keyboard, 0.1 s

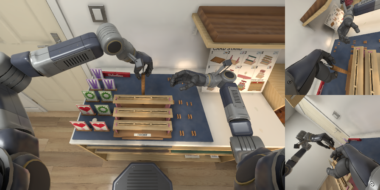R 154 409 346, -78 0 -63, -63 1 78, 36, tips 15 21 125, 21 73 126, 4 72 126, -13 73 121, -27 74 109. L 3 404 398, 0 100 0, -78 0 -63, 26, tips 15 -26 124, 24 -68 126, 6 -68 126, -10 -40 66, -21 -39 59. Base. Head 0 54. Camera 683, 0 82 58, 100 0 0

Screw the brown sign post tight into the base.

L> w1 q10 x4 thumb 0 -2 0 index 0 4 -1 middle 0 4 -1
